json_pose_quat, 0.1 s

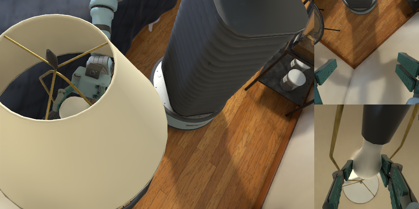R 409 -587 1064, 75 -25 61, 40 91 -13, 58. L 536 85 1084, 0 0 -100, 0 100 0, 120. Camera 603 -534 1534, -35 21 -91, 20 97 15
{"right": {"position": [0.409, -0.587, 1.064], "rotation": [0.870, 0.034, 0.441, -0.215], "gripper": 0.058}, "left": {"position": [0.536, 0.085, 1.084], "rotation": [0.002, 0.001, -1.000, 0.000], "gripper": 0.120}}

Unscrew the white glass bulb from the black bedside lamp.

{"right": {"position": [0.410, -0.589, 1.062], "rotation": [0.871, 0.026, 0.444, -0.207], "gripper": 0.055}, "left": {"position": [0.537, 0.085, 1.085]}}
